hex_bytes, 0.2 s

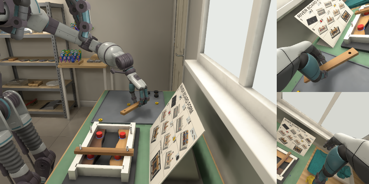R -181 29 422, 0 100 0, 100 0 -5, 119, tips 21 -14 152, 30 130 154, 6 130 155. L -5 466 1038, 1 100 0, -78 1 63, 22, tips 21 -36 153, 33 -79 155, 9 -79 154. Base. Camera 561, 0 36 93, 100 1 0

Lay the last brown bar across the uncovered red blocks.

8008008008008008000008008008008008008008008008009F774478C8038039C9F01800800800800800800800800800800800800
